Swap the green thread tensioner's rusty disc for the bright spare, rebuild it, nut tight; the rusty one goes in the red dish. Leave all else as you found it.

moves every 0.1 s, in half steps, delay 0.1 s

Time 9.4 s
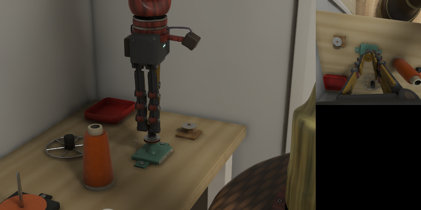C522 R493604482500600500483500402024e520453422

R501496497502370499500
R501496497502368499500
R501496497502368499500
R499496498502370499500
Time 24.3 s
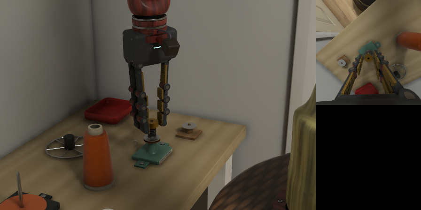C522 R493604482501600500414500449033e520453421

R501496497501630502500
R500496496501630502500
R500496496500630500500
R499496498500630500500
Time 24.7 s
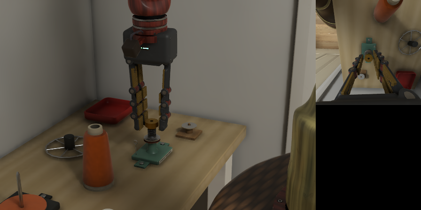C522 R493604482500600500411500545033e520453421

R499498498501630502500
R499496498501630502500
R500496496501624502467
R501494497500582500500
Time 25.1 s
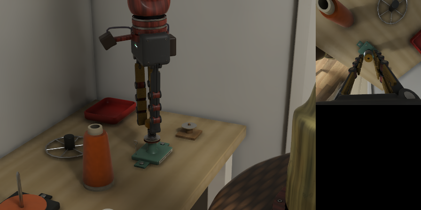C522 R493604482500600500479500598033e520453421

R501496497500534500500
hold
hold
hold
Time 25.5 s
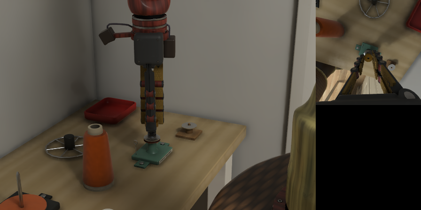C522 R493604482500600500504500600025e520453421

hold
hold
R500496496500492500500
R500496496500450500500
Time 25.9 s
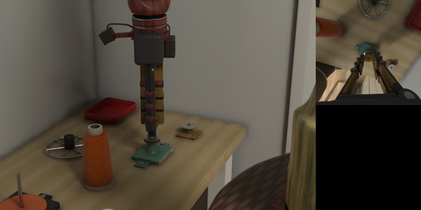C522 R493604482500600500504500600024e520453421

R500496496500404500500
R500496496500376500500
R501496497500370500500
R501496497500368500500
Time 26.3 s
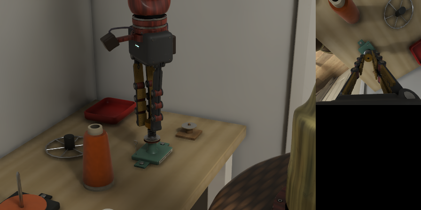C522 R493604482500600500453500588024e520453421

R501496497500368500500
R501496497500368500500
R501496497502370499500
R501496497502370499500
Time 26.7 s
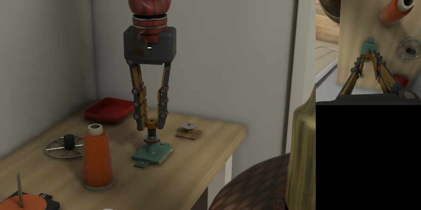C522 R493604482500600500400500506024e521453421

R501496497502370499500
R501496497501368497500
R501496497501368497500
R501496497502370499500
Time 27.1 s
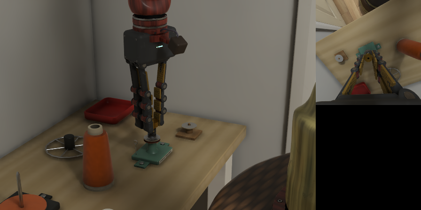C522 R493604482500600500425500434024e521453421

R501496497502370499500
R499496498502370499500
R499496498502368499500
R499496498502368499500
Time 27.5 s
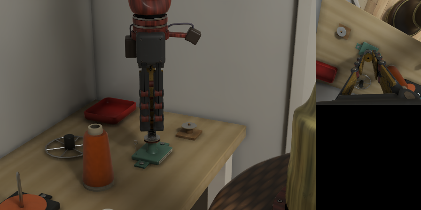C522 R493604482500600499516499401024e521453421

R499496498502370499500
R499496498502370499500
R499496498503370501500
R499496498503370501500
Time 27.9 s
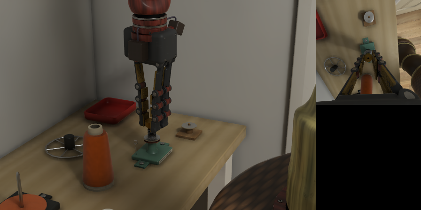C522 R493604482500600499587499451024e520453421

R498496496503378501510
R498496496503418501509
Re493498513
hold
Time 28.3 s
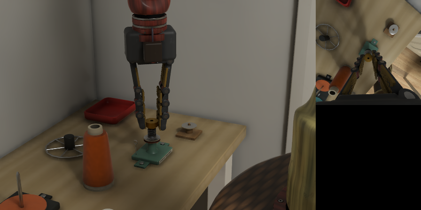C522 R493604482500600499598500518024e520453421

hold
hold
hold
R504496498500500500500
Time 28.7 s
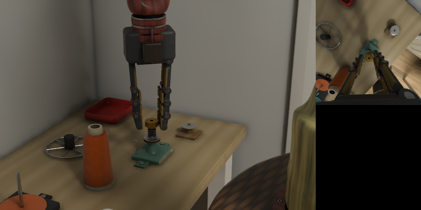C522 R493604482500600500598500519033e520452421

hold
R501498497
hold
hold
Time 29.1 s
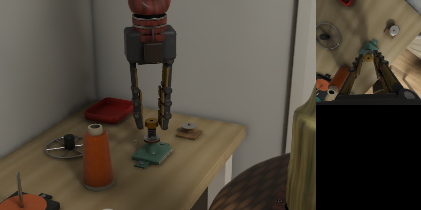C522 R493604482500600500598500519033e520452421

hold
R502496499500550500500
R502496499500600500500
R500496500501628502500
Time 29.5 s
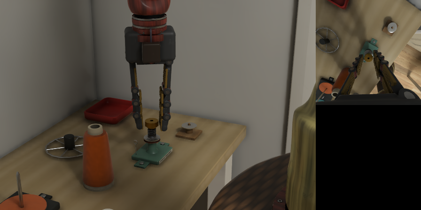C522 R493604482500600500600500498033e520452421

R499496498501630502500
R501496497500630500500
R501496497500630500500
R502496499500630500500
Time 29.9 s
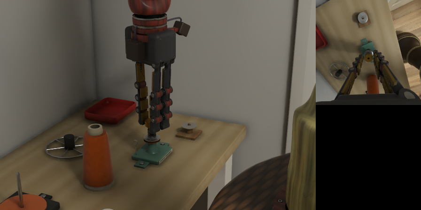C522 R493604482500600500561500421033e520452421

R501496497500632500500
R503496496500632500500
R501496497501630502500
R501496497501630502500
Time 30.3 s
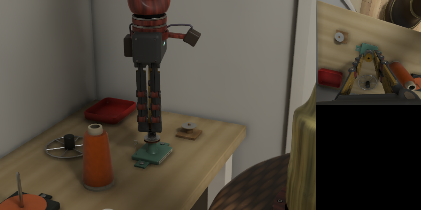C522 R493604482500600500476500403033e520452421

R501496497500630500500
R501496497500630500500
R501496497500630500500
R500496496501632502500
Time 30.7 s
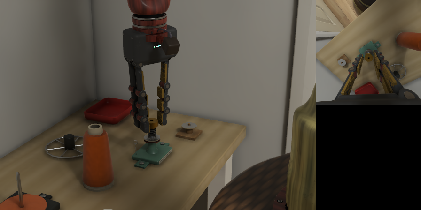C522 R493603482501600500409501458033e520452421

R500496496501632502500
R501496497501630502500
R501496497498630501500
R501496497498630501500
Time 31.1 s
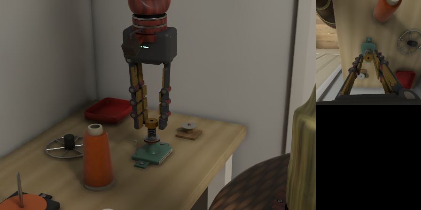C522 R494603482500600500411500545033e520452421

R500496496500630500500
R500496496501630502500
R498496496501622502467
R501496497500582500500
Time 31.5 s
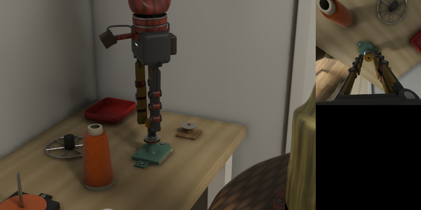C522 R493603482500600500480500598033e521452421

hold
hold
R499496498
hold
